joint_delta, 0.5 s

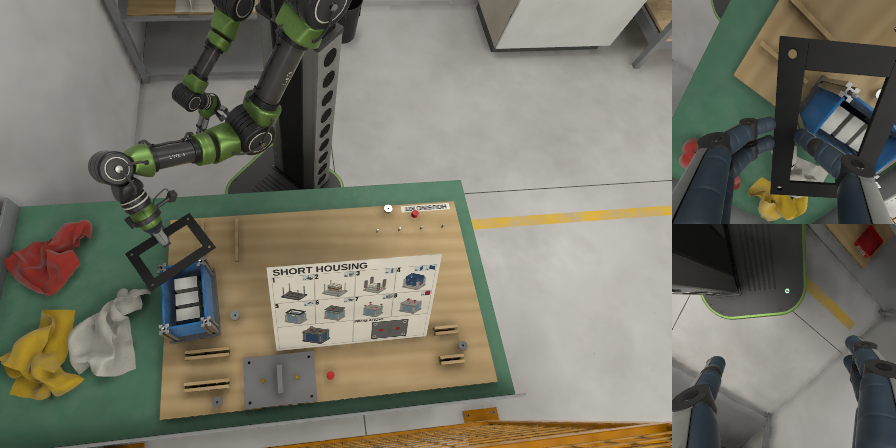R joints 1 -28 84 0 -95 -1, 129 -222 685, 0 0 -100, 100 0 0, 126, tips 0 -75 146, 12 74 147, -12 74 147. L joints -15 25 90 -43 -110 -104, 602 160 1044, 1 0 -100, 20 98 1, 19, tips 0 19 145, 12 -17 146, -12 -17 146. Torso joints 740. Base. Camera 691 721 2075, -36 -21 -91, -63 77 7

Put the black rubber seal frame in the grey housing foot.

Rt500500500i500500500m500500500 L512534448500494532485t500485494i500510497m500513495 B500500500
